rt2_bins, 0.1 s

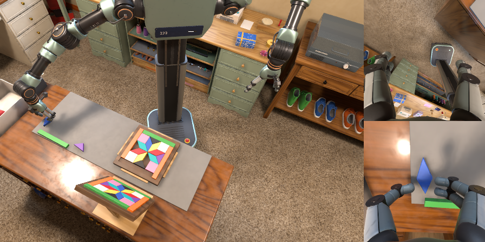R 254 -745 947, 0 1 -100, 46 89 1, 36, tips 0 -27 130, 12 26 131, -12 26 131. L 411 360 1227, 0 0 -100, 0 -100 0, 126, tips 0 75 145, 12 -74 147, -12 -74 147. Base. Camera 1078 -184 2084, -52 13 -84, 16 99 6

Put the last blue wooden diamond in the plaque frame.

0 128 128 128 128 128 128 183 128 128 128 128 128 128 128 128 128 128 128 128 128 128 128 0 128 128 128 128 128 128 128 128 128 128 128 128
